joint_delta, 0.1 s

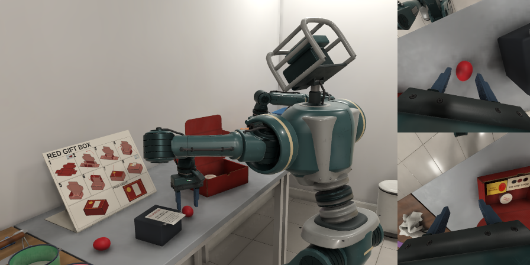R joints 96 50 -85 113 90 -93 63, 443 -198 965, 14 0 -99, 0 100 0, 68. L joints 105 67 -123 125 83 -70 40, 361 281 826, 3 -1 -100, 30 95 0, 57. Torso joints 331. Base. Camera -602 1022 1390, 75 -62 -23, -64 -76 -2

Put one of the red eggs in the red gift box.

L469493491488472527508496
